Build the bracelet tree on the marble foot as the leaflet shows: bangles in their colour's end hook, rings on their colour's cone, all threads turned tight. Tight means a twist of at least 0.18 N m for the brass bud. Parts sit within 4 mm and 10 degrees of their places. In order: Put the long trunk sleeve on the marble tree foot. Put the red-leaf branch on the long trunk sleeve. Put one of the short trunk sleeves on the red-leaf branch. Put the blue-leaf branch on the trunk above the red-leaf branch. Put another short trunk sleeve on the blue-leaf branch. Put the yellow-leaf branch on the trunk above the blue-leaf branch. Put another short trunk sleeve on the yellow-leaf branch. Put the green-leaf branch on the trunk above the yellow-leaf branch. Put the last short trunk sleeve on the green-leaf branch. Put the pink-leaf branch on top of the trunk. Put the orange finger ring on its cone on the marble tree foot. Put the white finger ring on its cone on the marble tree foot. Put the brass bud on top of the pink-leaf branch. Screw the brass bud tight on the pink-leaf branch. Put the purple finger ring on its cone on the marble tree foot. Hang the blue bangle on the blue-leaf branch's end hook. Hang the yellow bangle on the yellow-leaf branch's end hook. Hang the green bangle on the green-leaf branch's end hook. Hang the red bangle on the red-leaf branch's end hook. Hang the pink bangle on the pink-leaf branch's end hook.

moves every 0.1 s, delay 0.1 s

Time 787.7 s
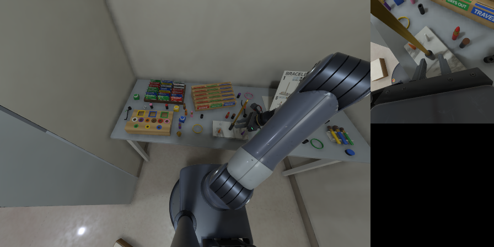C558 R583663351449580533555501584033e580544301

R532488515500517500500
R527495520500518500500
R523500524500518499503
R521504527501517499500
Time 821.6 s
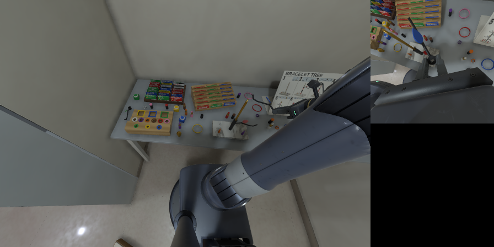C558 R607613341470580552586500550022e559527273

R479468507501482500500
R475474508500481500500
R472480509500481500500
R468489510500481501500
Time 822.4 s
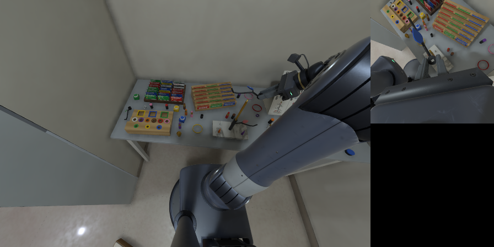C558 R580601350447580528546500589022e555527278

R479504507501491501500
R489502504501495500500
R496501501500498500500
hold
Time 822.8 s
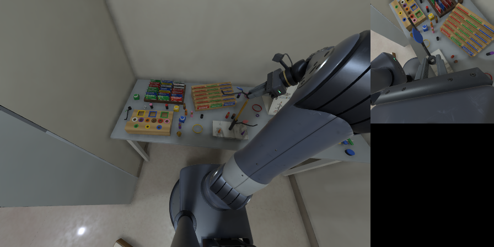C558 R574603352445580523538500592022e554527279

hold
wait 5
R501506500
R503512499501499500500
R503515499
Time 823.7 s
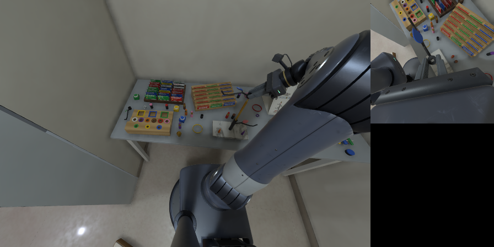C558 R575605352444580523538500593022e556527280

R501515500
R500515500
R500516499
R500520499
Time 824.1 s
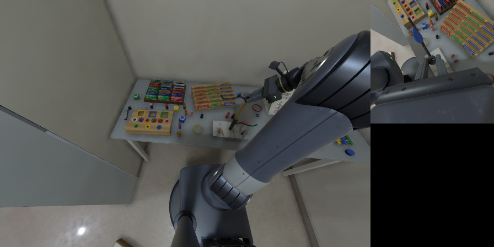C558 R575611352444580523537499593022e558528282

R500527500
R500537500
R500545500
R500548500500500500500
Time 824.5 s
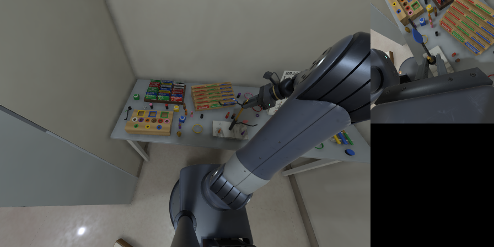C558 R575623352444580523537499593022e561530286

R500547500
R500541499
R500532499
R500522499
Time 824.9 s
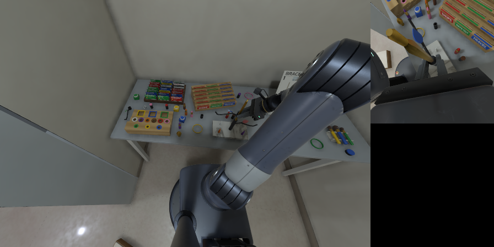C558 R575645352444579523537500593022e570537296

R500514500500500500500
R500507500
hold
hold
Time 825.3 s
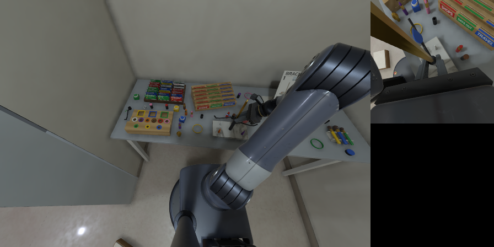C558 R575650352444579523537500593022e572539298

R500500499500500500513
hold
hold
hold
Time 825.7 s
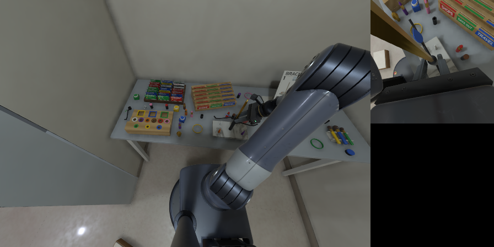C558 R575650352444579523537500593035e572539298

R501498499
R506490497
R514483495500501500500
R527484496500506500500
